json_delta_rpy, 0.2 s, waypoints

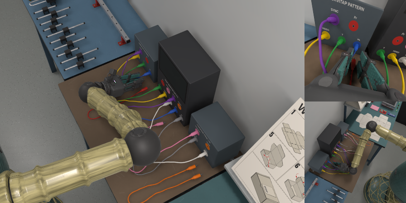R 788 140 32, 95 4 -30, 4 -100 -1, 22. Camera 367 -743 1333, 27 48 -83, 87 -49 0

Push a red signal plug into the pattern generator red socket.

{"arm": {"position": {"x": -0.6, "y": 0.2, "z": -1.1}, "rotation": {"roll": -0.2, "pitch": 0.2, "yaw": 0.3}}}
